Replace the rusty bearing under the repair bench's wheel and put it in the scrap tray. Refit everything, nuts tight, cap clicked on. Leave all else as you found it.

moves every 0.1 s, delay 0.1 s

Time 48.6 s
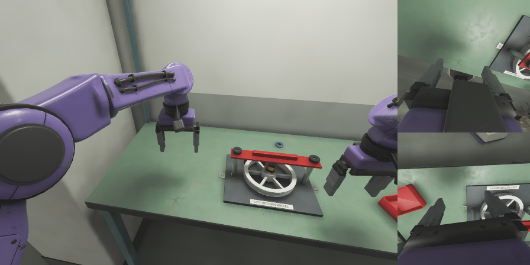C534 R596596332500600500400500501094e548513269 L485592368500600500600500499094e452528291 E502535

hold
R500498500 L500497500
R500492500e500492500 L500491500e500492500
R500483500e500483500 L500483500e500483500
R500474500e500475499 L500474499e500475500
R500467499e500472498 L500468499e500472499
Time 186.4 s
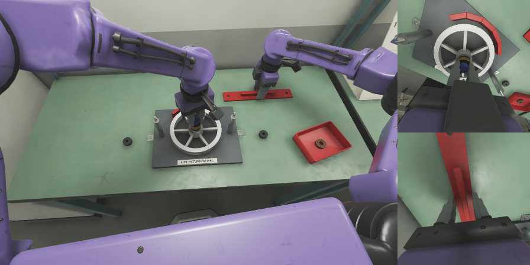C560 R560646382500600500509500400040e602565314 L497625335500600500589500545020e450521286 E491561

R500501500
hold
hold
R499498499 L500499499
R496487497 L499488499
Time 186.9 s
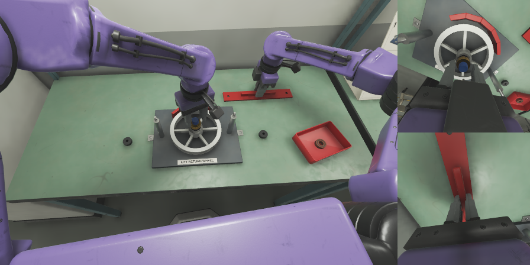C560 R560646382500600500509500400013e602566315 L498624335500600500589500545040e450520286 E491561

R490474492e505490495 L495474499
R477461483e505484494 L481464497
R464454473e503481495 L463462494500500500506
R452453465e499478497 L444468492e453479477
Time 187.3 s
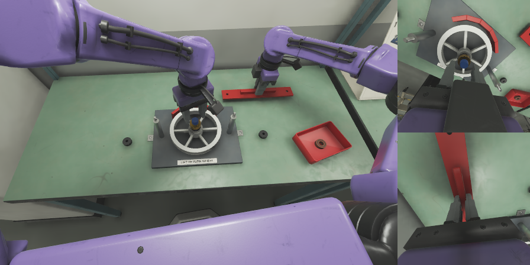C560 R557640380500600500508500400013e603563313 L496618335500600500589500545040e447517283 E491561

R445455460 L430478491e447482476
R441459457 L423492490e445488477
R439462455 L421504490e448494479
R437465453 L422516489e452500483
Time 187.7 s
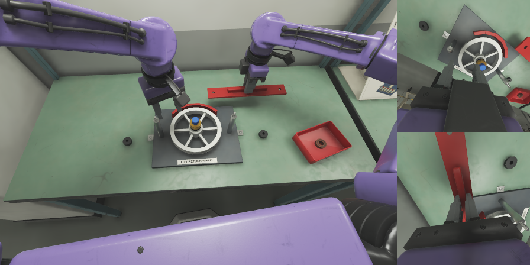C560 R538623366500600500508500400013e601553313 L472609332500600500589499545046e427511273 E491561

R436468452 L425527490e456505488
R435471451 L432540490e464511497
R436475452 L441549492e472515506
R440481455 L456555493e482518514
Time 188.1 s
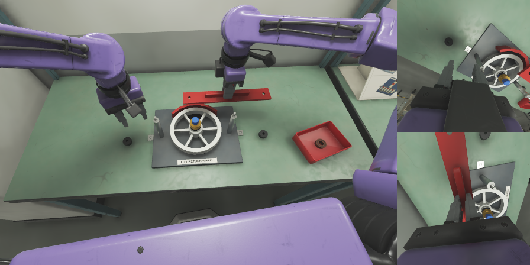C560 R520614352500600500508500400013e594546315 L451616329501600500589499545046e416512270 E491561

R447488460 L470554495e491519520
R458498468 L483548497e499518522
R469505476 L492539498e503515520
R481507486 L497525499
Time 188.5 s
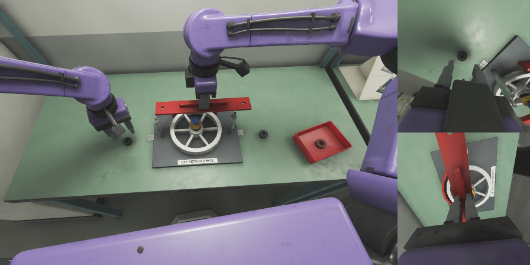C560 R501610337501600500508500400013e580540318 L439636327500600500589500545046e412520278 E491561

hold
hold
L500500500
hold
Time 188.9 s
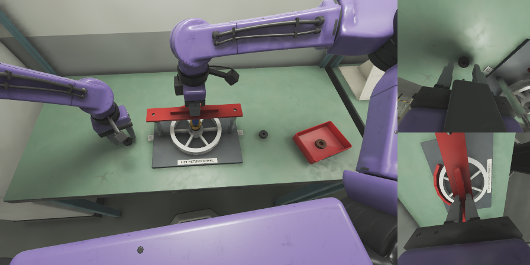C560 R497611335500600500509500400013e578540319 L438640327500600500589500545046e412521279 E491561

hold
R500502500
R500504500500501500500
R500507500
R500510500
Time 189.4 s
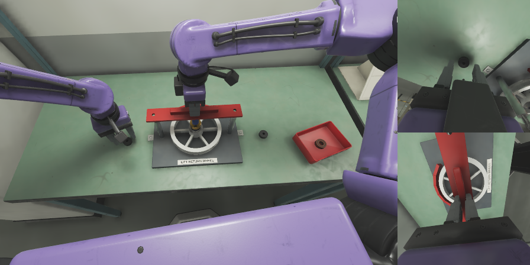C560 R497612335500600500508500400013e578540319 L438640327500600500589500545046e412521279 E491561

R500513500
R500515500
R500518500
R500520500
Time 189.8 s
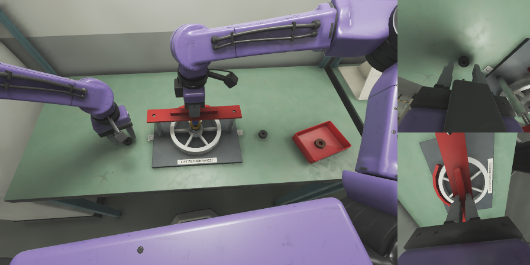C560 R497613336500600501508501400013e577540320 L438640327500600500589500545046e412521281 E491561

hold
hold
hold
R500509500
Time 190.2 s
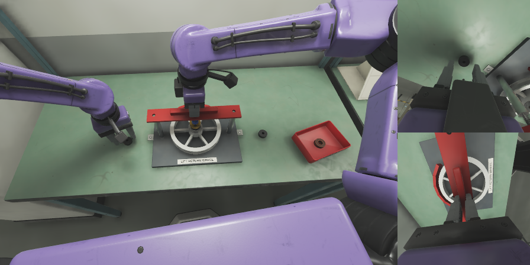C560 R497613336499600501508501400013e577540320 L438640327500600500589500545046e412521281 E491561

R501499500
R501496500
R502495499
Re502500500
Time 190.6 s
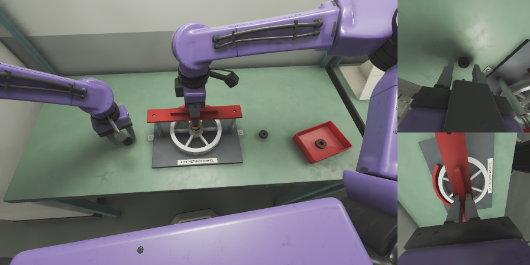C560 R497613335500600500508500400013e578540318 L438640327500600500589500545046e412521279 E491561

hold
hold
R500499501
hold
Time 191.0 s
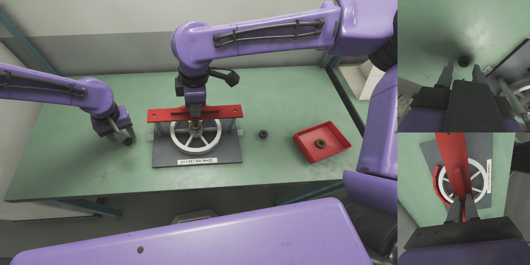C560 R498612335500600500508500400013e578540319 L438640327500600500589500545046e412521279 E491561

hold
R500501499
R500504499
R500508500
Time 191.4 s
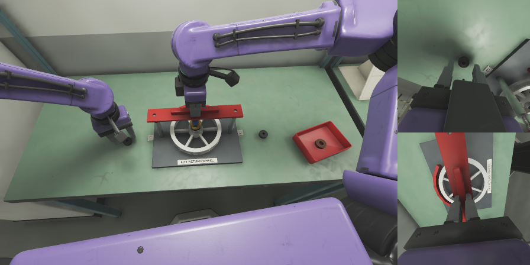C560 R498612335500600500508500400013e578540319 L438640327500600500589500545046e412521279 E491561

R500510500
R500511500
R500511499
R501510500
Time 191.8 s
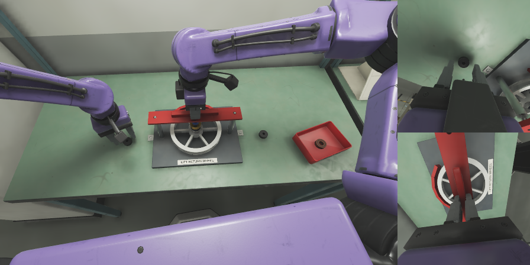C560 R498616335500600500508500400013e578541319 L438640327500600500589500545046e412521279 E491561

R501508500
R500505500
hold
hold
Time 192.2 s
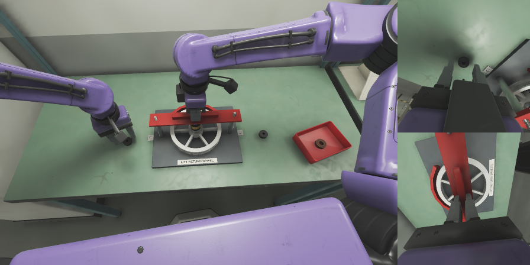C560 R498618335500600500508500400013e578542320 L438640327500600500589500545046e412521279 E491561

hold
R500501500500500500527
hold
hold
hold
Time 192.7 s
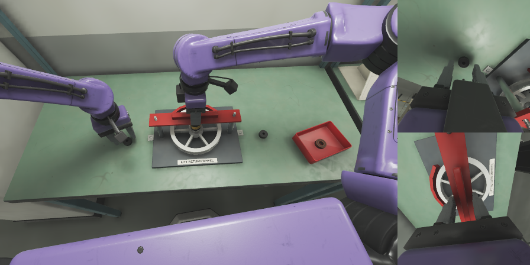C560 R498618335500600500508500400040e578542320 L438640327500600500589500545046e412521279 E491561

R500493499
R501481499500499500500
R507472500500494500500e510491493
R518469500500485500500e521495491
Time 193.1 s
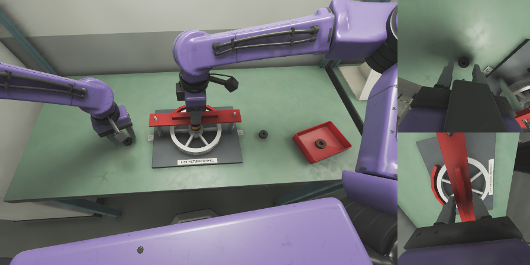C560 R498614335500600500509500400040e579540319 L438640327500600500589500545046e412521279 E491561

R535473500500471500500e536503488
R552480500500458500500e552515484
R565490500500447499506e561526480
R570499500500439499500
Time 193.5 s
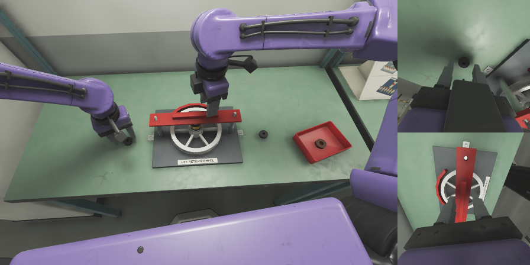C560 R513606335499600500548500412042e594544314 L438640327500600500589500545046e412521279 E491561

R570508500501435499500
R567515499500433499500
R563522499500433499500
R560528499500433499500e543539462
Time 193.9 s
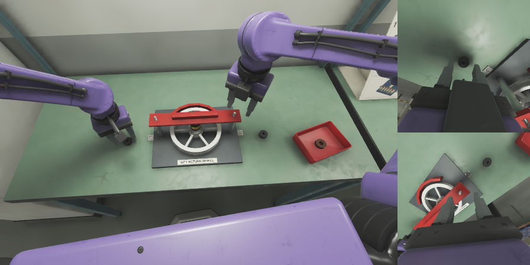C560 R535610335499600500595501469046e613556304 L438640327500600500589500545046e412521279 E491561

R557537500500434499500
R552545500500435499500
R543551500500439499500
R532553499500447500500
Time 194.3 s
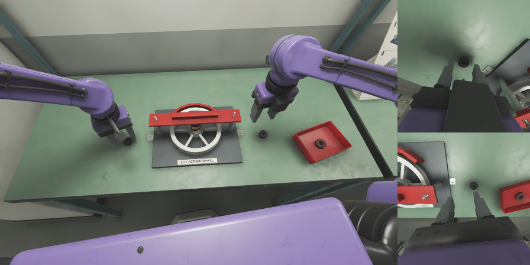C560 R550621336500600500594500533046e622565295 L438640327500600500589500545046e412521279 E491561

R521550499501457500500
R512543500501468500500
R506531500501479500500
hold
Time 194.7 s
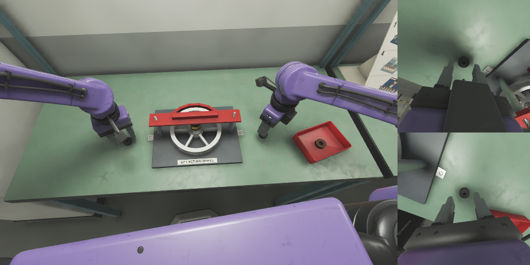C560 R558638336500600500567500574046e626571288 L438640327500600500589500545046e412521279 E491561

R500507500500495500500
hold
hold
R500500500
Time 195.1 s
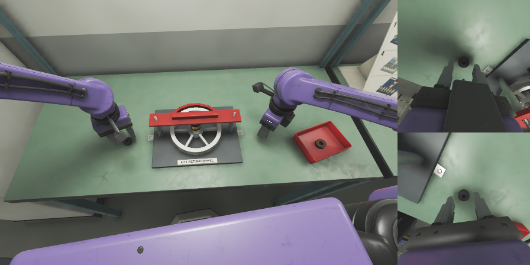C560 R558640336500600500563500577046e626571288 L438640327500600500589500545046e412521279 E491561

R500501500 L500501500
R500507500 L500507500
R500513500 L500514500
R500517500 L500517500
R500517500 L500517500
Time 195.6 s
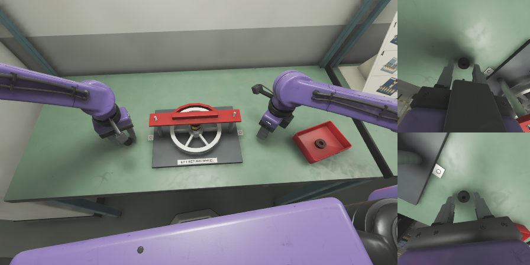C560 R558644336500600500564500577046e625572289 L438644327500600500589500545046e413522282 E491561

R500513500 L500513500
R500509499 L500509500
L500505500
R500502499500500500460 L500503500500500500460
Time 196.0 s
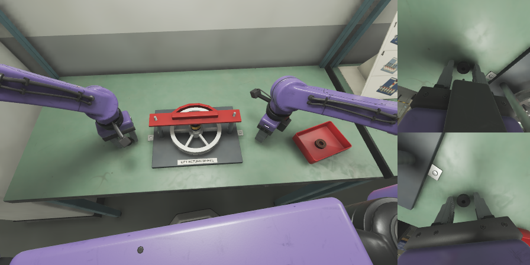C560 R558647336500600500564500577046e625573290 L438647327500600500589500545046e414524284 E491561

R500501500500500500460 L500501500500500500460
R500500500500500500460 L500500500500500500460
R500500500500500500490 L500500500500500500490
R500498500500500500490 L500498500500499500490
R500488500500499500490 L501487500500493500490
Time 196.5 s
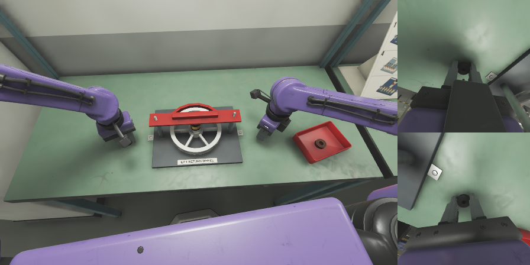C560 R558647336500600500564500577028e625573290 L438647327500600500589500545029e414524284 E491561

R498475500500496500500 L503474500500485500500
R494460500500490500500 L508458501500471500500e509474478
R487449500500484500500 L515448502500458500500e519469473
R477442501500478500500 L524444504500446500500e531467472
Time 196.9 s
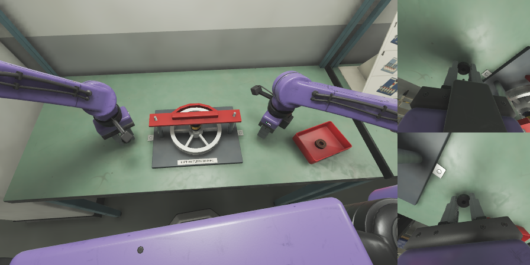C560 R557639336500600500559500581028e625570289 L440638327500600500578500563029e417517278 E491561

R467441502500473500500e484487526 L531445505500440500500e542469474
R457445503500471500500 L539450507500437500500e549474478
R451453503500472500500 L544455508500437500500
R450463503500475500500 L547464509500442499500
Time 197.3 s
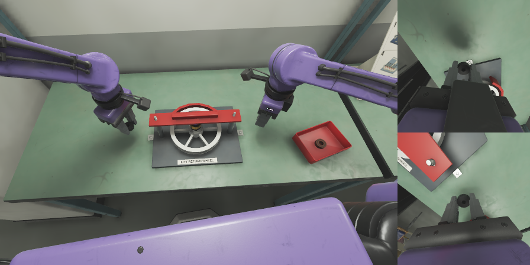C560 R546620336500600500532500595028e619565299 L450620329499600500521500598029e433508270 E491561

R453474503500480500500 L546473508500451499500
R461487502500485500500 L540486507500462499500
R470498502500490500500 L531496505500473499500
R481503501 L519501503500484499500
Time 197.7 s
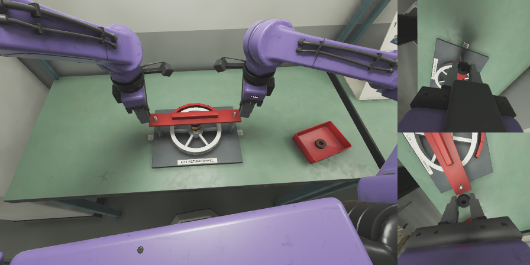C560 R531612337501600500510500600028e609561309 L464612332500600500467500594029e448506268 E491561

L510502502
R497501500500499501500
hold
hold
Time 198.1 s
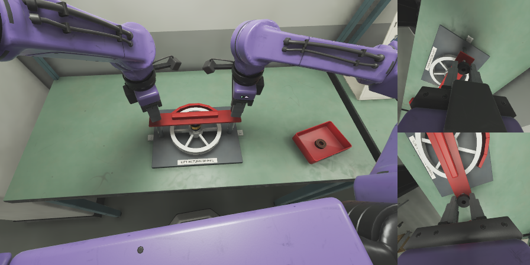C560 R528613337500600500507500600028e607561310 L468613333500600500458500591029e450507268 E491561

hold
R500502500 L499502500
R500505500 L499504500
R500508499 L499508500
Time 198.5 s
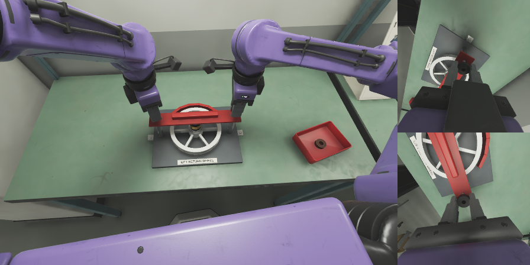C560 R528613337500600500506500600028e607561310 L468613333500600500458500591029e450507269 E491561

R500510499 L499510500
R500511500 L499510500
R500509500500504500500 L500509500500504500500
R500507500500525500500e500501500 L500507500500525500500e486503508
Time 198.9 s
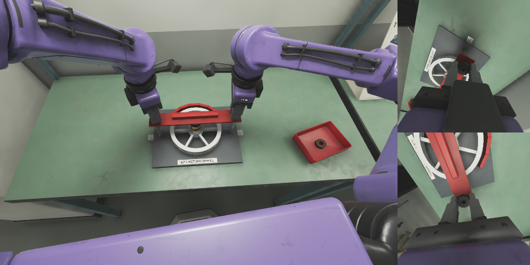C560 R528616337500600500507500600028e607563311 L468616333500600500458500591029e450508270 E491561

R500503500500549500500e499495500 L500503500500549500500e473503510
R500502500500567500500 L500502500500567500500
R500502500500576500500 L500502500500576500500e459507513
R500502500499578500500 L500502500500578500500
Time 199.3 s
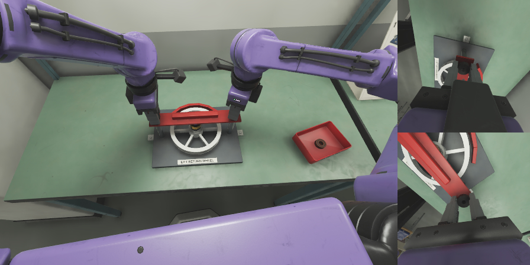C560 R527617337500600500556500583028e607560310 L468617333500600500510500600029e441509274 E491561

R500502500499579500500e498485498 L500502500500579500500
R500502500499579500500 L500502501500579500500
R500502500499580500500e497485498 L500502501500580500500e456520515
R500502500499580500500 L501502501500580500500
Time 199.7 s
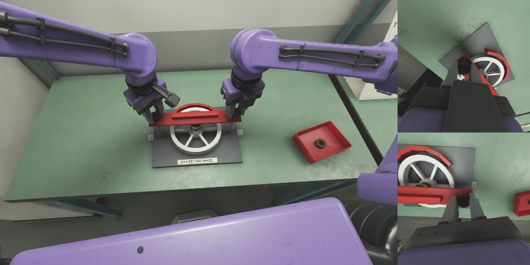C560 R528617338500600500600500508028e606554310 L468617333499600500584500555029e427513278 E491561

R499502500499580500500e497484498 L501502501499579500500
R499502500500579500500 L501502501499579500500
R499502500500579501500 L501502501499579500500e465530513
R499502500500579501500 L501502501499579500500
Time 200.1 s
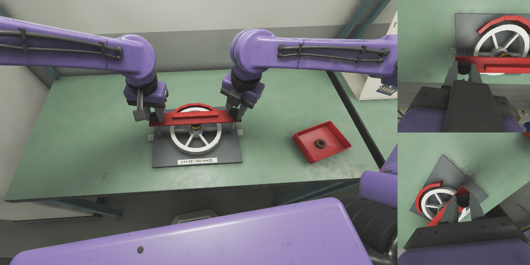C560 R528617338500600500568500427028e605548309 L468617333499600500595501468029e415522282 E491561

R499502500500580501500e495482496 L501502500500579500500
R499502500500580501500 L501502500500579499500
R499502500500580501500 L501502500500580499500e476533510
R500502500500579501500 L501502500499580500500
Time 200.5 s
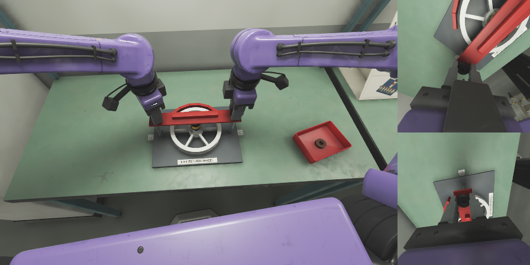C560 R528617337500600500485500401028e603542307 L468617333500600500534501406029e406531285 E491561

R500502500500579500500e490478495 L501502500499579500500e481533509
R500502500500579500500 L501502500499579500500
R500502500500580501500e487476494 L501502500499579500500e485532507
R500502500500580501500 L501502500499579500500
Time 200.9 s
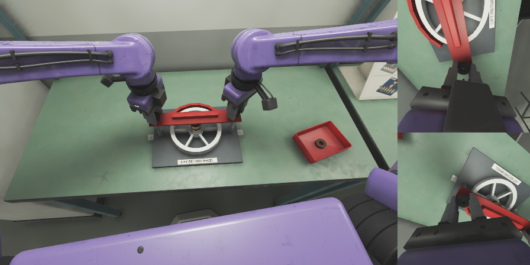C560 R528617337500600500420500440028e601536306 L468617333499600500458500409029e402539287 E491561

R500502500500580501500e483473491 L501502500499579500500
R500502500500580501500 L501502500499580500500e490530505
R500502500500576501500 L500501500499576500500
R500499500500555501500 L500498500499555500500
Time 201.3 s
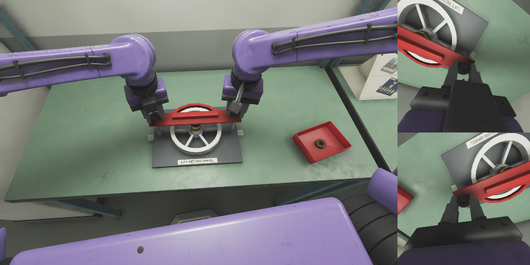C560 R528617337500600500403500526028e595527303 L468617333500600501403500477029e398548289 E491561

R500496500 L500495500
R500495500
hold
hold
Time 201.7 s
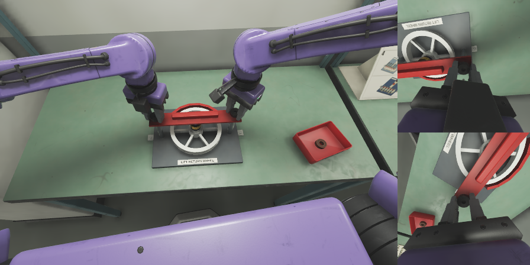C560 R528617337500600500426500567028e591521299 L468617332500600500403500524029e397552289 E491561

hold
R500495500500501500514 L500495500501500500513
hold
hold
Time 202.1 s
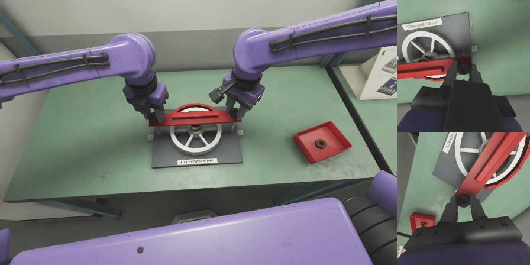C560 R528616337500600500426500568042e591521299 L468616333500600500403500524042e397552289 E491561

R500501500500500500500
R500503501500486500500e507508504 L500502500499487500500
R500505500500462500500 L500504500500463500500e503491499
R500505499500440500500 L501504499500441500500e505484498
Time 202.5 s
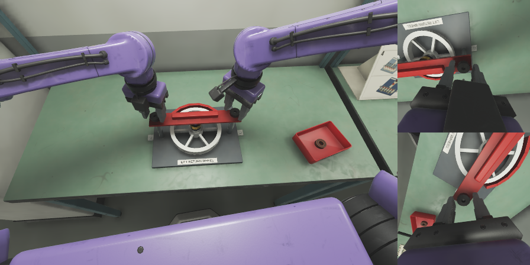C560 R528616337500600500425500566042e591521299 L468616333500600500402500522042e397551289 E491561

R501504499500428500500 L501503500500428500500e508478497
R501502500500424500500 L501501500500423500500
R500500500500422500500e517528509 L500500501500421500500e510473495
R500500500500422500500 L499500500500421500500
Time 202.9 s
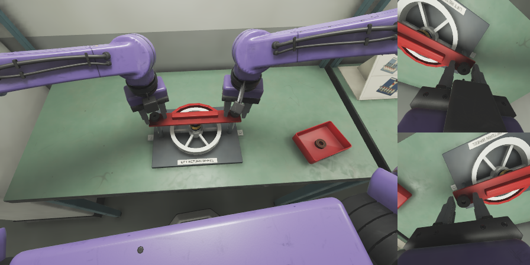C560 R528617337500600500401500487042e599532304 L468617333500600500419500442042e400543288 E491561

R500500500501422500500e514528508 L499500500500421500500
R500500500501422500500 L500500500500422500500
R500500500500421500500 L500500500500422500500e517472492
R501500500500421500500 L500499500500422500500
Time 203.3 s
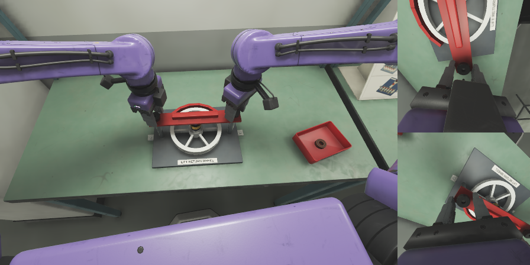C560 R528617337500600500448500415042e603541307 L468617333500600500495500400042e405533285 E491561

R500500500500421500500e508522505 L499499500500421500500e521473491
R500500500500422500500 L500499500500421500500
R500500500501422500500e506521505 L500500500500421500500e526472490
R500500500501422500500 L500500500500422500500
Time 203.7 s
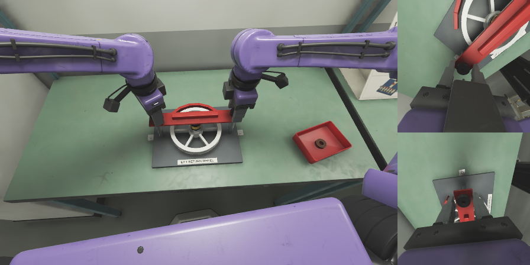C560 R528617337500600500535500406042e605547308 L468617333500600500575500434042e413523282 E491561

R500500500500421500500e505520504 L500500500500422500500
R500500500500421500500 L500499500500422500500
R500500500500421500500 L499499500500421500500e536478487
R500500500500422500500 L500499500500421500500
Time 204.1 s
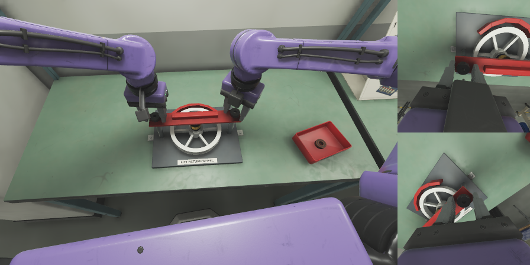C560 R528617337500600500595500469042e606554309 L468617333500600500598500518042e424515279 E491561

R500500500500422500500e504519502 L500500500500422500500
R500500500500422500500 L500500500500422500500
R500500500500421500500 L500500500501422500500e540489486
R500500500500421500500 L500499500501422500500
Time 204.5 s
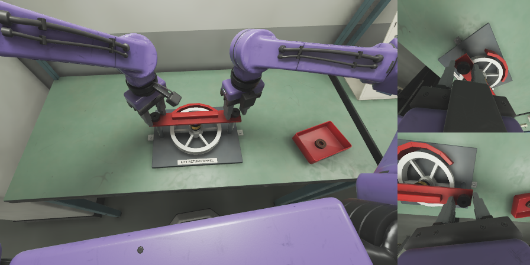C560 R528617337500600500584500555042e607559310 L468617333500600500547500588042e438510274 E491561

R500500500500421500500 L499499500500422500500
R500500500500435501460e501515501 L499499501500435500460
R500500500500459501460 L500500501500459500460
R500500500500481500460 L500500500500481500471
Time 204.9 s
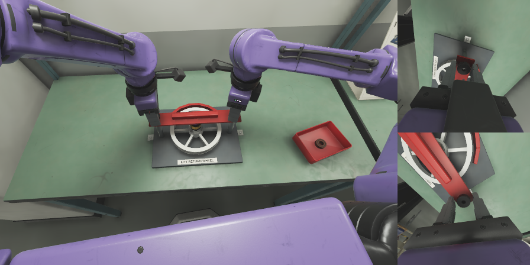C560 R528617337500600500516500599028e607564311 L468617333500600500467500594028e449508271 E491561

hold
R500500500500512500500 L500500500500512500500
R500500500500537500500 L500500500500538500500e478501506
R500500500500560500500 L500500500500560500500
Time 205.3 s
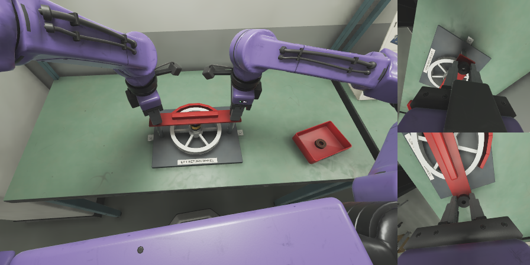C560 R527617337500600500513500599028e607563311 L468617333500600500464500593028e448508271 E491561

R500500500500573500500e500486498 L500500500500573500500
R500500500500577500500 L500500500500577500500e457508513
R500500500500578500500 L500500500500578500500
R500500500500578500500 L500500500500578500500
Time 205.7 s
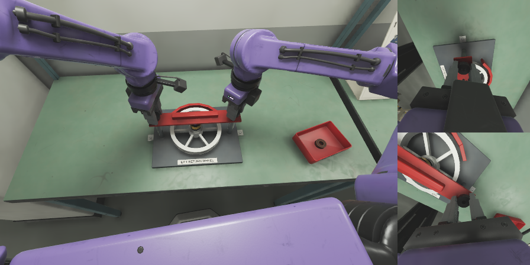C560 R528617337500600500581500559028e607558310 L468617333500600500543500590028e435511275 E491561

R500500500500579500500e498483498 L500500500500578499500e457518514
R500500500500579500500 L500500500499578500500
R500500500500579500500e497484498 L500500500499578500500e459524514
R500500500500578500500 L501500500499578500500
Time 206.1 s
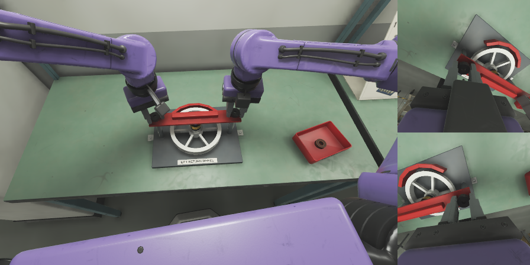C560 R528617337500600500597500474028e606552309 L468617333500600500597500523028e422516279 E491561

R500500500500578500500e496483497 L501500500499578500500e464529513
R500500500500579500500 L501500500500578500500
R500500500500579500500e495482497 L501500500500578500500
R500500500500579500500 L501500500500579500500e473531511
